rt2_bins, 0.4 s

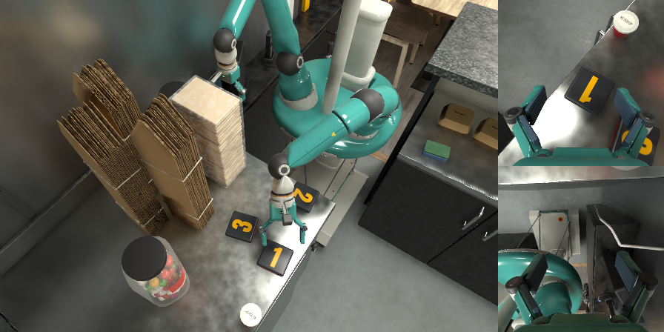R 340 -280 137, 0 0 -100, 0 -100 0, 96. L 697 183 99, 50 40 -77, 61 -79 -1, 96. Camera 1017 329 1049, -42 -34 -84, -58 81 -3

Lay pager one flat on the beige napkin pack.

0 128 128 128 128 128 128 0 150 123 98 141 110 50 0
